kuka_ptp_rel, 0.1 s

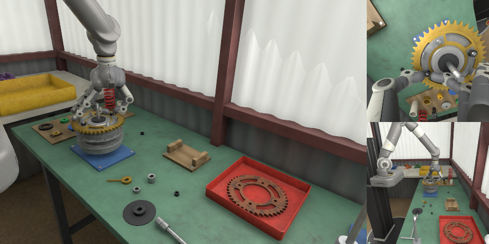R joints -34 22 -13 119 -5 46 -154, 486 178 882, 0 0 -100, -92 38 0, 13, tips 0 -19 158, 30 119 162, 0 17 160, -30 124 157. Torso joints 704. Base. Camera 140 -581 1243, 61 66 -44, 75 -66 5

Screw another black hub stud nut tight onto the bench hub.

PTP_REL {A1 -0.05, A2 0.01, A3 -0.02, A4 -0.01, A5 -0.01, A6 0.00, A7 0.04}
GRIP(7.7)
SET_thumb({thumb_x 0.0, thumb_y 3.9, thumb_z -0.3})
SET_index({index_x 0.0, index_y 1.0, index_z -1.1})
SET_middle({middle_x 0.0, middle_y -4.2, middle_z 0.1})
